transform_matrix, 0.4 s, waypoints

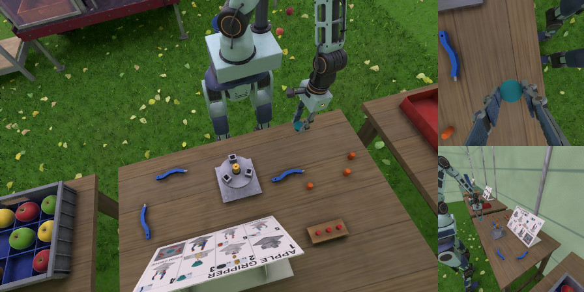R 358 146 957, 1 -13 -99, -99 -10 0, 39. Base. Camera 812 -188 1725, -51 2 -86, 24 96 -12
matrix: 0.100 -0.995 0.010 0.358 -0.987 -0.100 -0.129 0.146 0.129 0.003 -0.992 0.957; gripper: 0.039
base: 0.000 0.000 0.000

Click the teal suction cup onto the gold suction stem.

matrix: 0.530 -0.846 0.060 0.414 -0.839 -0.533 -0.113 0.005 0.128 0.010 -0.992 1.021; gripper: 0.030
